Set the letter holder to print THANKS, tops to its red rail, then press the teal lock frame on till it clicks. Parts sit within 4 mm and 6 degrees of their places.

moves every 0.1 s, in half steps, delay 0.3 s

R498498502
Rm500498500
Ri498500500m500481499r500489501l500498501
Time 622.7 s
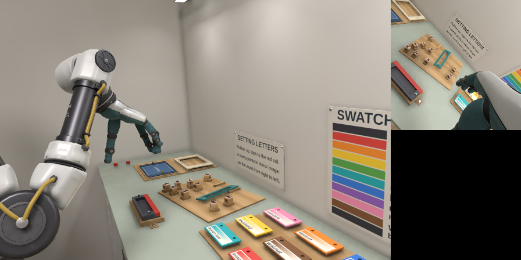C510 R458550428500600500578500562096t515488623i521606624m504606625r487607622l472604602e432557357

Ri496500500m500456485r500458494l502476507
Ri495500500m502445462r502437467l506446496
Rm502459456r503450448l507439468
Ri498500500m502483469r502477457l505462455
R498496502l501489465
Rm500499494l500500486
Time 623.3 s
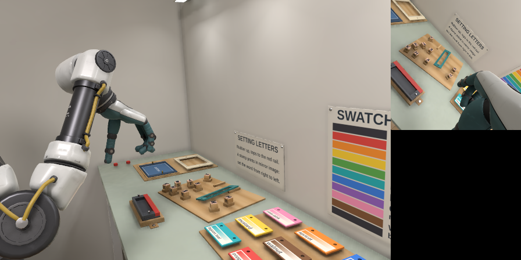C510 R458550428500600500578500562073t515488623i516605624m505548591r489543590l477549597e432557357

Rm500500496r500500498l500502495
Rr500500498l500501497 B502500504
Rr500500498 B506499515
Rr500500498l501500499 B511497530
Rl501500499 B517496545
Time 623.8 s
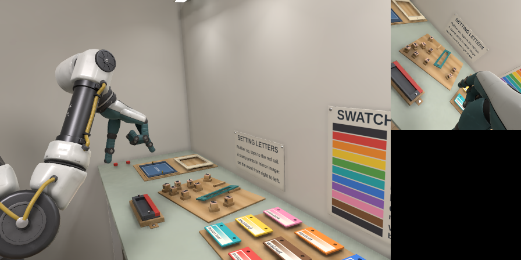C510 R458550428500600500578500562072t515488623i515605624m506544575r490539569l478539561e432557357

B522495558
Rr500501499 B526495568
B528494573
Rr500501499 B529494576
B529494576
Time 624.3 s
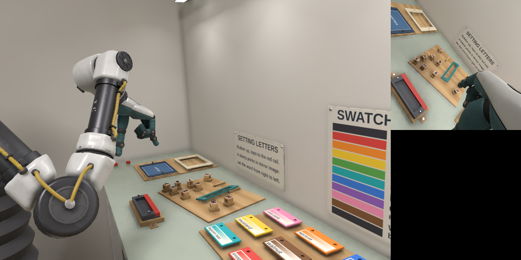C510 R461550449500600500567500574072t515488623i515605624m506544575r490539567l479539560e446557376

B527495573
B524496565
B521496555
B516496542
B510497527
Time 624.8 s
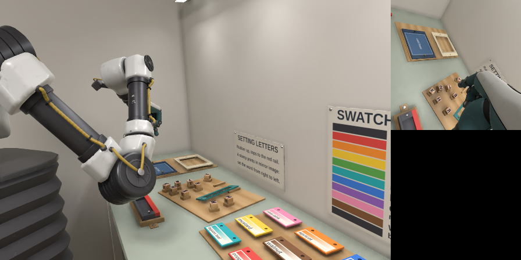C510 R457550484500600500545500589072t515488623i515605624m506544575r490540567l479539560e462557408

B504499512
hold
hold
hold
hold
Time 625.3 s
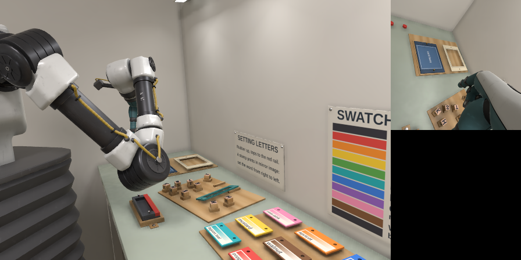C510 R454550495500600500537500593072t515488623i515606624m506544575r490540567l479539560e465557420

hold
R498498502
R496498499500500502500
R492498499499500504500
R488500500501500506500
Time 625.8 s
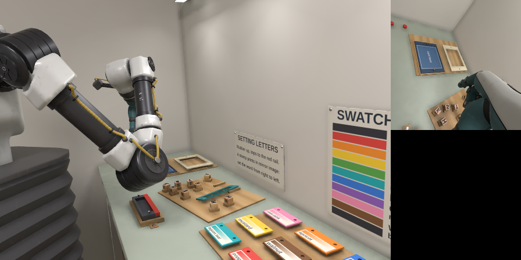C510 R454550495500600500537500593072t515488623i515606624m506544575r490540567l479539560e465557420

R484502502503500510500
R480506501502502514500
R478506499502502518500
R474506500501502522500
R470506500500502526500
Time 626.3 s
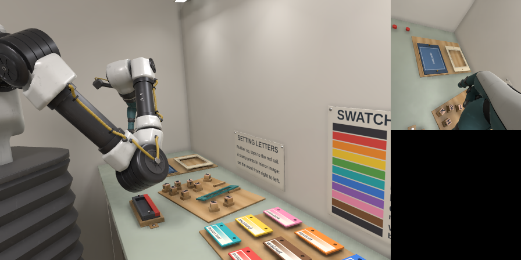C510 R451551495493600501538502593072t515488623i515606624m506544575r490540567l479539560e465557419

R466506499500504530500
R462504497499506534500
R460502497499506538500
R458500494496508544500
R456498494496510548500
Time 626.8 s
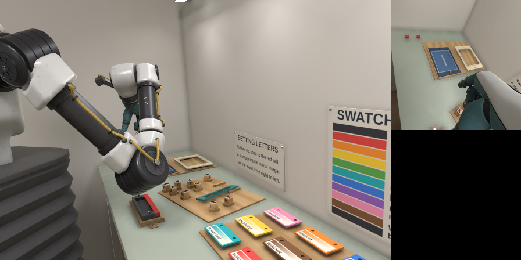C510 R443552494471596502539510592072t515488623i515606624m506544575r490540567l479539560e466557416

R457492492493512552500
R457488492490514555500
R459482492488516559500
R461476491485518565500
R467470491481520568500
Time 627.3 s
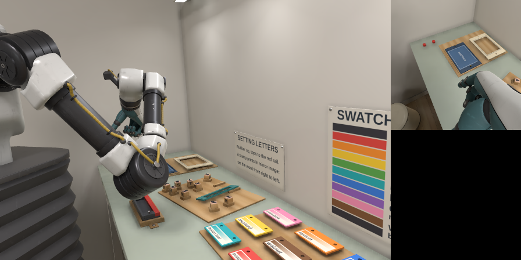C510 R432551493436577502539530587072t515488623i515606624m506544575r490540566l479539560e466558411

R475464493478522572500
R482458496474524575500
R492454497469526579500
R504450503463528582500
R517450506458528585500
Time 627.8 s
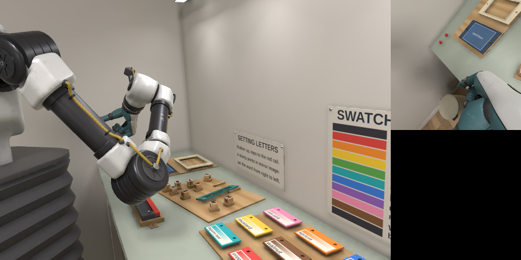C510 R424542491405530507526563573072t515488623i515606624m506544575r490540566l479539560e467558404

R533448511456528589500
R547452512453530591500
R562456519449530594500
R579458525446532600500
R594460535447534606500
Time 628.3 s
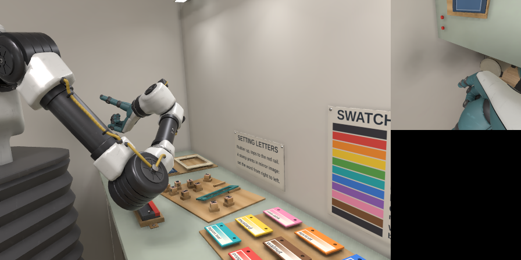C510 R430528493410468531484588545072t515488623i515606624m506544575r490540566l479539560e467557396

R599464542455540605500
R593464545465542596500
R579466541477542580500
R568466535484542571500
R563468527489542565500
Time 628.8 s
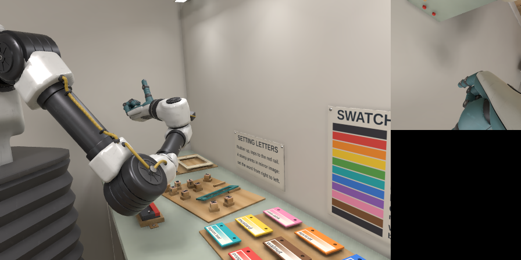C510 R454518503470436571427563526072t515488623i515606624m506544575r490540566l479539560e466556390

R562472519491540565500
R563478511493538564500
R564488505495536566500
R565496499497534568500
R566506493496532572500
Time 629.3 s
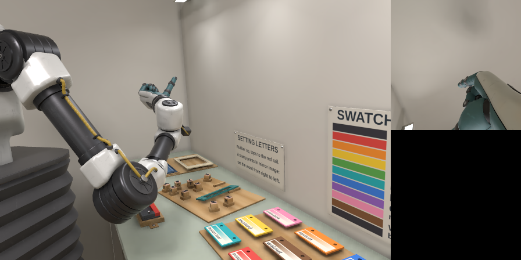C510 R474512509531444577415520548072t515488623i515606624m506544575r490540566l479539560e461560389

R564514487498530576500
R563524484499528583500
R559534484500524587500
R553542485504522589500
R546548486506522592500
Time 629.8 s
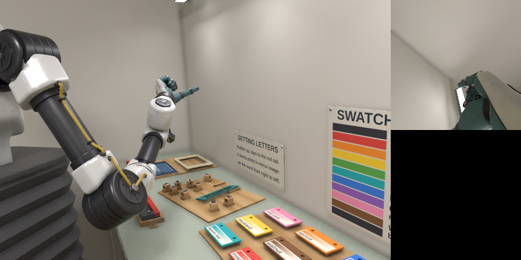C510 R492517506573481565432473568072t515488623i515606624m506544575r490540566l479539560e456563389

R538552485507522594500
R530556484510522592500
R523558483510524588500
R515558482510526586500
R506556483511526582500
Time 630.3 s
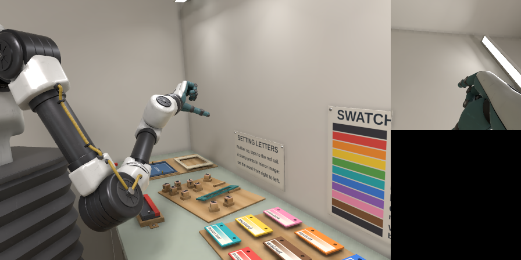C510 R504532502576539552482435574072t515488623i515606624m506544575r490540566l479539560e454564390

R500554482510526578500
R496552481508526572500
R492548483507528566500
R490546483506528561500
R486542484504528557500
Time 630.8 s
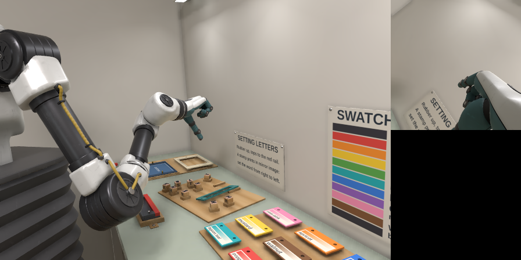C510 R505548497545577544543437565072t515488623i515606624m506544575r490540566l479539560e455564392

R486536482503526553500
R484534484502526547500
R484530484500524542500
R484526486501524538500
R484522486499522534500
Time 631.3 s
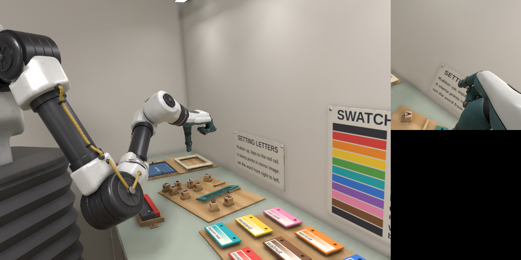C510 R502559492515590541580464549072t515488623i515606624m506544575r490540566l479539560e455564393

R486520486498520528500
R485516488498518526500
R487514490499516522500
R489510492498512518500
R491508493498510514500
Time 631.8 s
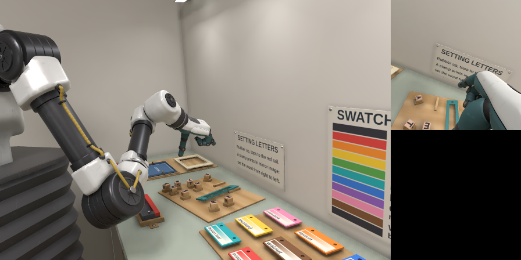C510 R498566488497592540594489533072t515488623i515606624m506544575r490540566l479539560e455564394

R493504495499508510500
R494502497
R494500499500502502500
hold
hold
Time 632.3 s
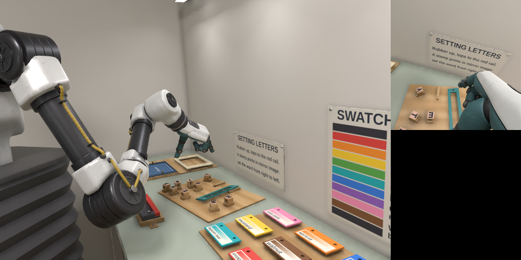C510 R496568486490591540597500525072t515488623i515606624m506544575r490540566l479539560e455564394

hold
hold
hold
R497496504
R495494503
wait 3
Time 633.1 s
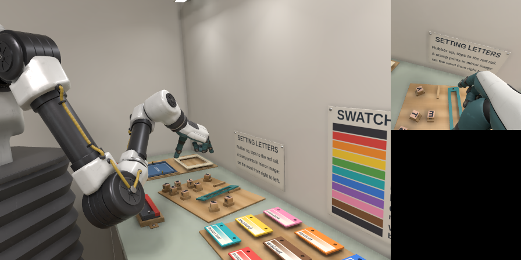C510 R495568487490591540597500525072t515488623i515606624m506544575r490540566l479539560e454565394

R497512506t500510502i500490502
R494524511498500502500t500512501i500489501
R494530513t500513501i500486501
R494522513t500511500i500489500
R495514507t500511500i500488500
Rt500511500i500488500
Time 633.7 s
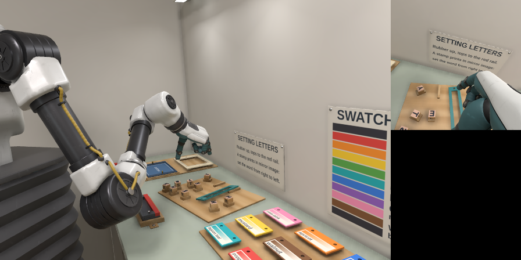C510 R495571488489591539597501525057t515498625i516595625m506544575r490540566l479539560e451567397

R498498502t500511500i500488500
Rt500510500i500489500
Rt500509500i500495500
Rt500498500
Rt501515497i502482496m500500498r500500498l500500499
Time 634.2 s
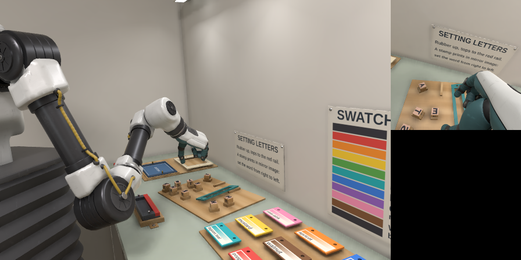C510 R494574489489592539597501525031t515514625i516576626m506544575r490540566l479539560e448568398

Rt500504500i499498500m500500499r500500499l500499500
Rt501524494i502479494m500500498r500500498l500500499
R496508512t499500500i499502501m500500501r500500501l500500501
R492528529t500496501i499506501
R485550550t499490503
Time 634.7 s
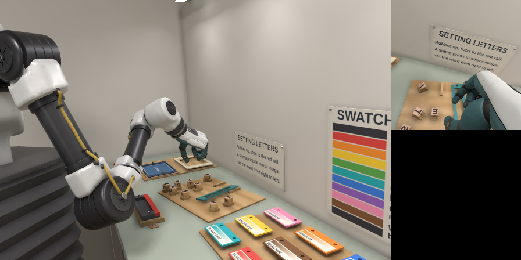C510 R494573489489592539597501525013t516526624i516564624m506544573r490540565l479539559e448568398

R481564566500502498500i499506501
R481570568
R482572560
R486564543
R492550529
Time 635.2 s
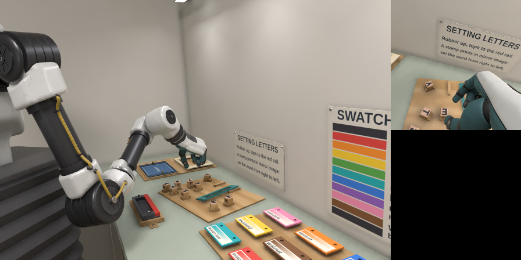C510 R492584499490591539597500525016t515525625i515568625m506544574r490540566l479539560e435572411

R494538517
R494534515
R494524511
hold
R498500502
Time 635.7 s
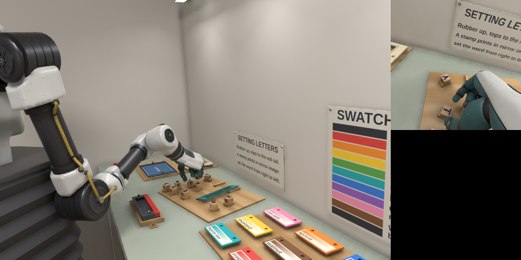C510 R490597507490592539597500524016t515525625i515568625m506544574r490540566l479539560e429572416

hold
hold
Rt500507500i500496500
hold
Rt500506500i500495500
Rt500506500i500495500
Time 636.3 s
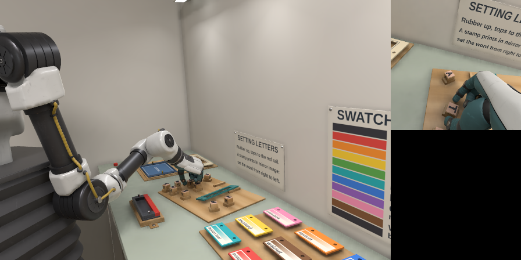C510 R490600509490591539597500524015t515526625i515567625m506544574r490540566l479539560e428572417

Rt500501500i500499500
Rt501506498i501496498m500500499r500500498l500500499
R500496500500492500500i501495498m500500497r500500497l501500497
R500496500502478500500t501508498i501493499
R504494501502460500500m500500497r500500497l501500497
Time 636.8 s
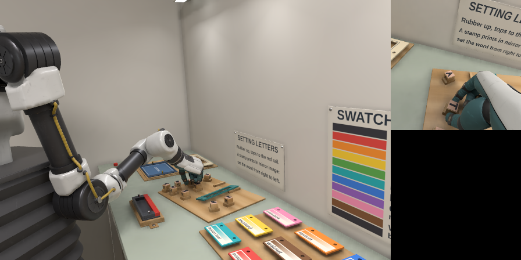C510 R490600509490591539597500524008t515532625i515564625m506544574r490540566l478539560e428572417

R504494503500444500500m500500497r500500497
R506494503500436500500m500500497l500500498
R503494505500434500500
R501496504500434500500m500500497r500501498l500501498
R501496506500434500500
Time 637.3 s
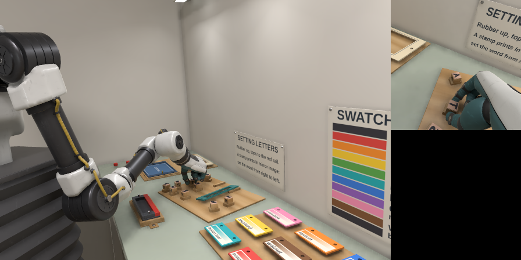C510 R490600509477591534583500555007t515533625i516564626m506544569r490540561l479539556e439571411

R503496506500432500500
R503496506500434500500
R501494506502434500500
R499496506502434500500
R499498506500434500500
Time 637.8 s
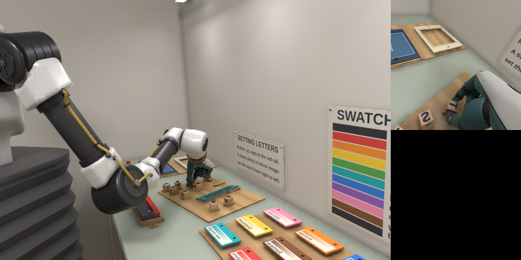C510 R491600510463591517542500591007t515533625i516564626m506544566r490541560l479540554e457564411

R499498506500434500500
R497498506500440500500
R495498503500452500500
R496498501500468498500t500503499i500497499
Rt500499500i500499500
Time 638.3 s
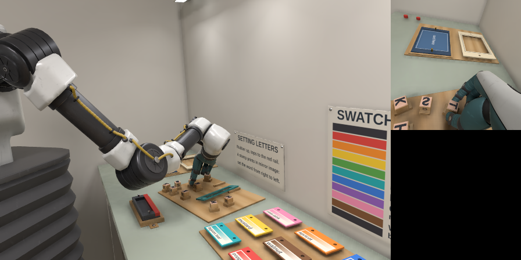C510 R491600510459591496490500599007t515533625i516564626m506544566r490541560l479540554e465555426

Rt500498500i500502500
R498496498t500496500i500504500
Rt500490500i500510500m500500502r500500502l500500501
R498496500t500490500r500499503l500499503
Ri499505500m500500502l500499504
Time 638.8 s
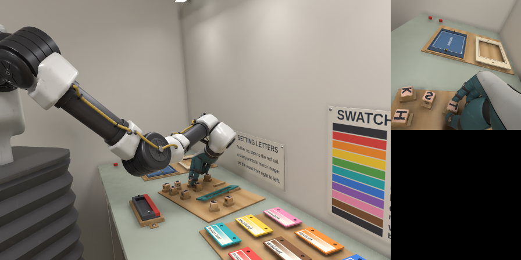C510 R491600510461591491476500597010t515530625i516565626m506544566r490541560l479540554e466552432

Rm500500505r500499503l500499504
Rm500500505r500500502l500500502
Rm500499504r500500502l501500502
Rm500500502r500500502
Rr500500502
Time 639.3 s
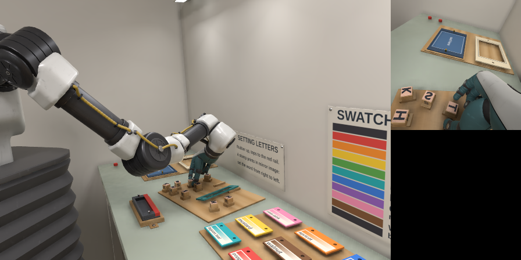C510 R491600510461591491476500597024t515520625i515574626m506544572r490539564l478539558e466552432

Ri500499499r500501501
Rm500500501
R496496497500508500500
R499496496500522500500
R499496494500540500500
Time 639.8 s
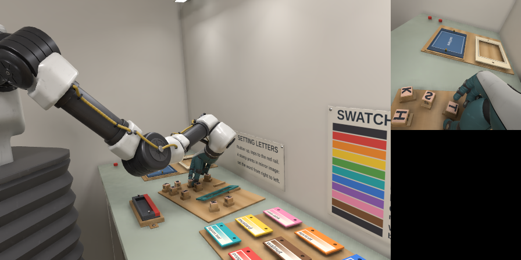C510 R491600510461591491476500597023t515520625i515573625m506544574r490540566l479539560e466552432

R499496494500554500500
R497496494500564500500
R497496494502566500500
R495496493502568500500
R495496495500568500500
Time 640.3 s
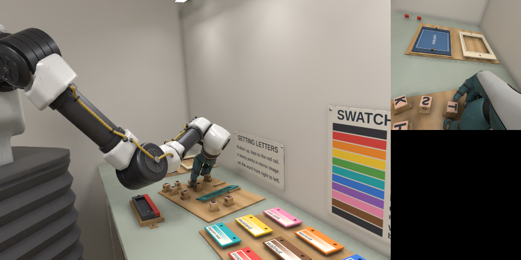C510 R491600510460591504510500600023t515520625i515573625m506543574r490540566l479539560e463559419

R495496495500568500500
R494498497500566500500
R493500495500566500500
R492498497500566500500
R494498497500566500500
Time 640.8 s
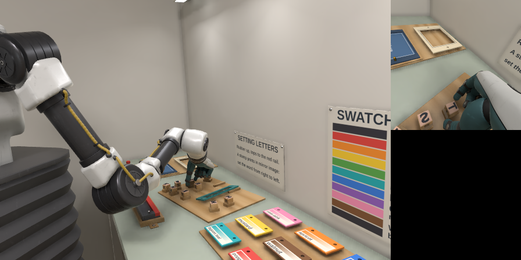C510 R491600509468591525561500580023t515520625i515573625m506543574r490540566l479539560e451567409

R494498497500566500500
R494502497500560500500t500505499i500496500
R494502499498548500500
R496498499498532500500t500502500i500501500
Rt501505499i501497499m500500499r500500499l500500499
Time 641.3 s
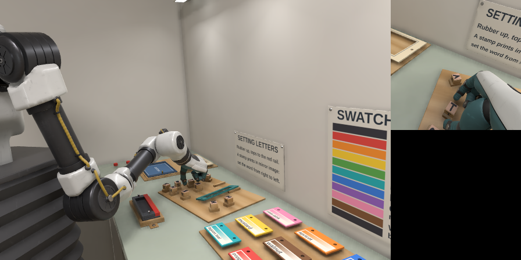C510 R490600509485591539593500537022t515521625i515572625m506543574r490540566l479539560e433572414

R498498500t500501500i500498500m499500500r499500500l500499500
Rt500502500i500496500m500500499l500500499
Rt500503500i500496500m500500497r500500497l500500498
Rt500503500i500497500m500500501r500500501l500501500
Rt500503500i500497500r500500501l500500501
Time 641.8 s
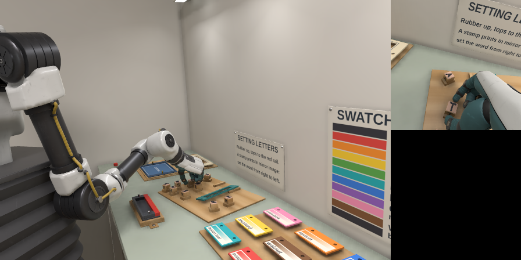C510 R490600509490591540597500524015t515526624i515568625m506543574r490540566l479539559e429572417

Rt500503501i500497501
hold
Rt500504500i500496500
Rt500506500i500493500
Rt500504499i500496499m500500499
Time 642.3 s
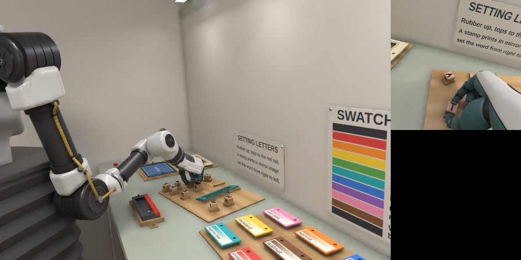C510 R490600509490591540597500524009t515530625i516564626m506543575r490540566l478539560e429572417

Rt501507498i501493498m500500497r500500498l501500498
R498494500r500500497
R498470500t500509498i501491498m500500497l501500497
R498440498m500500497r500500497
R495418489m500500497r500500497l500500498
R489416474500498500500
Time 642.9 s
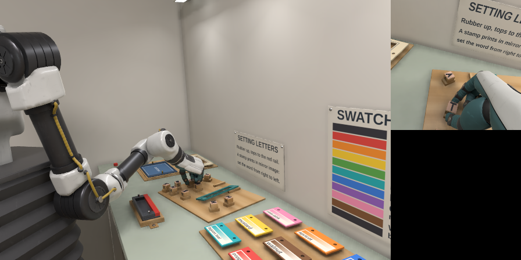C510 R490600509490591540597500524007t515531625i516562626m506543572r490540564l479539558e429572417

R478438438500492500500m500500497r500501498l500501498
R469462405500488500500
R460484378500486502500
R459490371500486502500t501509498r500501499l500501499
R459496373500486500500
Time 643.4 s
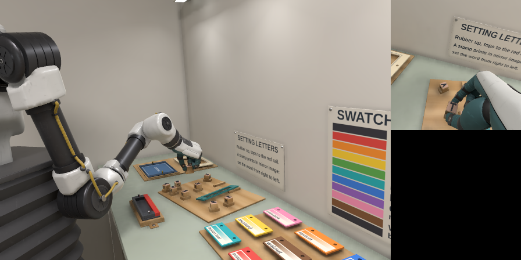C510 R488584502490591540596500527007t515531625i515562626m506544568r490540560l479540555e431573409

R461498384500486500500
R468500409500488502500
R476498438498492502500
R486498472
R493498493500498500500
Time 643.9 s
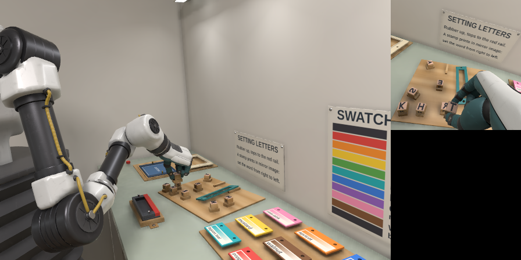C510 R479582472485591538593499537007t515531625i515562626m506544567r490541559l478541553e443561367

hold
hold
hold
hold
hold
